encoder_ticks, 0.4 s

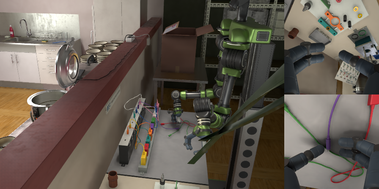R joints -3 -7 93 36 -98 67, 395 -141 46, 7 -1 -100, 44 -90 4, 25, tips 0 -22 129, 12 20 130, -12 20 131. L joints 62 10 123 -25 -98 -113, 296 657 342, 37 20 -91, -65 75 -9, 25, tips 0 21 129, 12 -20 131, -12 -20 130. Torso joints 767. Base. Camera 362 1750 1097, 15 -91 -39, -99 -17 1
2014,1965,3110,2457,934,2810,25,0,-22,129,12,20,130,-12,20,131,2754,2164,3444,1761,929,765,25,0,21,129,12,-20,131,-12,-20,130,767,0,0,2048

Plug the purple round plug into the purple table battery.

2003,1982,3058,2458,941,2835,25,0,-22,129,12,21,130,-12,20,131,2755,2163,3445,1762,929,764,25,0,21,129,12,-20,131,-12,-20,130,767,0,0,2048
